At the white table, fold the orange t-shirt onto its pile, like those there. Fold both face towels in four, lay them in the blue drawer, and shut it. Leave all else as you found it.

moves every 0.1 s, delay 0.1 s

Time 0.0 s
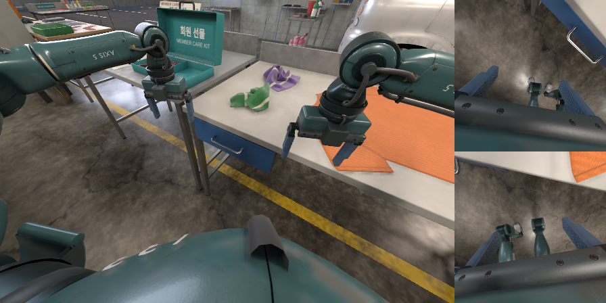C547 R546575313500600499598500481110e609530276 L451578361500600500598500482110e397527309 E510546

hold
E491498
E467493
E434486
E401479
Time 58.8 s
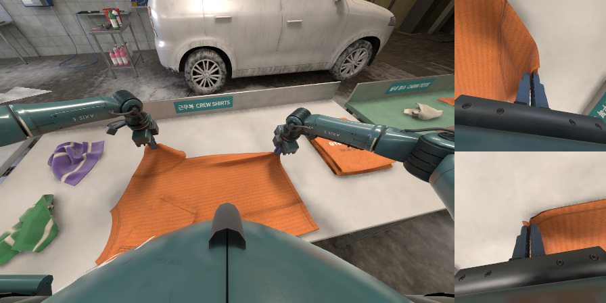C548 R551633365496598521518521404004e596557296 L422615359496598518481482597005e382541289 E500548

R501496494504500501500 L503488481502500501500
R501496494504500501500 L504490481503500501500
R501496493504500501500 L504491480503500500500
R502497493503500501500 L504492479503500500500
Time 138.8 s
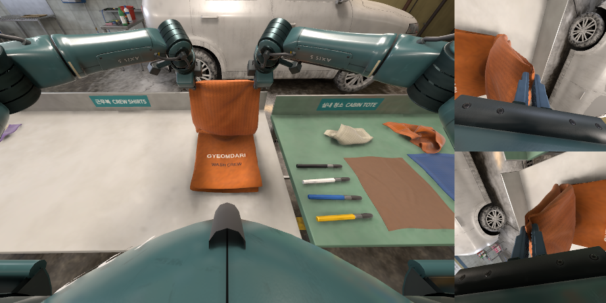C548 R522568392499577564501564424007e578524307 L465568391498577564499436577007e409524306 E500548

hold
hold
hold
hold
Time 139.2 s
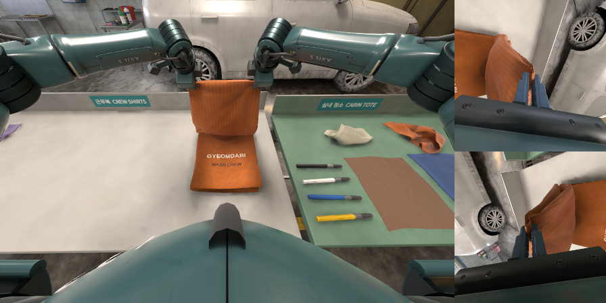C548 R522568392499577564501564423007e578524307 L465568391498577564499436577007e409524306 E500548

hold
hold
hold
hold
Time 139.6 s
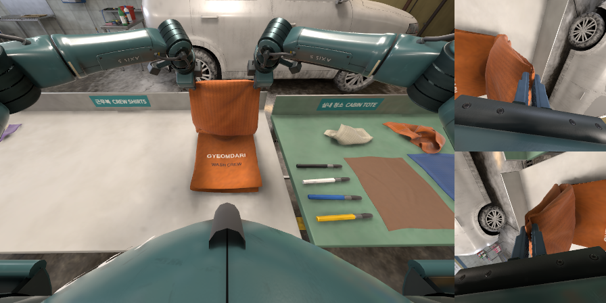C548 R522568392499577564501564423007e578524307 L465568391498577564499436577007e409524306 E500548

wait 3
R500502496 L500502496
R500505492 L500505492
R501507488 L500507489
R501509486e509498496 L500509486
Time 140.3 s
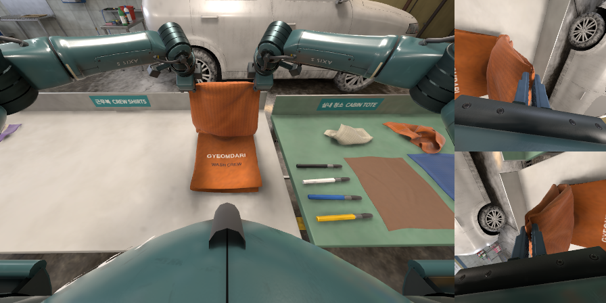C548 R522569390499577564501564423007e579525307 L465569389499577564499436577007e408525306 E500548

R501511484 L500511484
R500512482 L500512482e490500495
R500513482 L500513482e490501495
R501513482 L501512482e491503496
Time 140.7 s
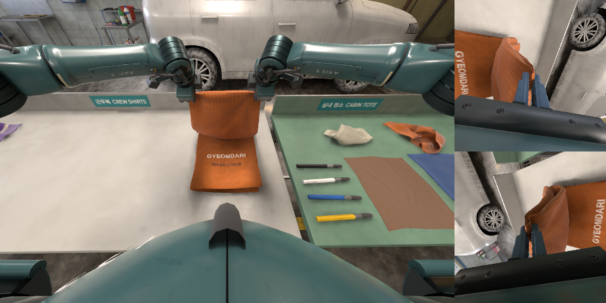C548 R522574383499576565501565424007e583525305 L465574382499577564499436577007e404525304 E500548

R501514482 L501513483e493503497
R500514483 L501514483
R501514483 L500514483
R501514484 L499514484
